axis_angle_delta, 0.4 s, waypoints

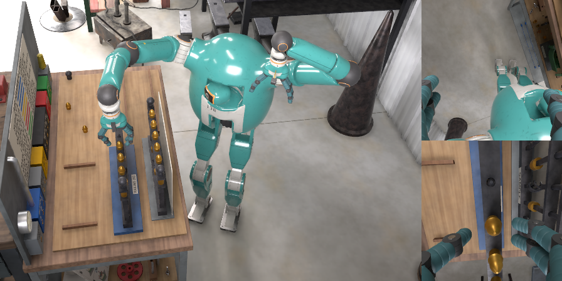R 583 -287 1149, -4 4 -100, -45 89 6, 49, tips 0 -34 145, 12 33 147, -12 32 146. L 276 208 1276, 0 0 -100, 0 -100 0, 126, tips 0 75 145, 12 -74 147, -12 -74 147. Base. Camera 1637 293 2446, -66 -15 -73, -28 96 6

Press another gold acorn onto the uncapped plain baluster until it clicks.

right position: -2.1 -2.6 2.2; rotation: 0.06 -0.02 -1.00 0.5; gripper: 5.5; thumb: 0.0 -0.2 0.0; index: 0.0 0.3 0.0; middle: 0.0 0.3 0.0
left position: 0.0 0.0 0.0
base: 0.0 0.0 0.0
